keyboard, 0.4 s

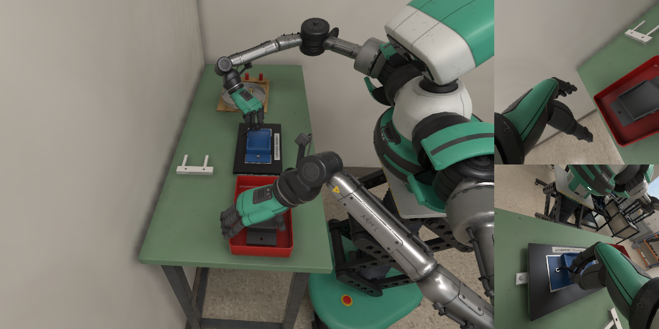R 13 620 815, 5 100 -5, 76 -7 -65, 0, tips 15 39 124, 24 55 125, 7 54 125, -10 43 56, -22 42 51. L 8 526 344, 0 100 0, 100 0 -8, 96, tips 15 10 124, 21 -102 125, 4 -104 125, -12 -104 121, -28 -102 104. Base. Camera 695, -1 71 71, 100 2 0

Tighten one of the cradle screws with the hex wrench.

R> a6 w10 e23
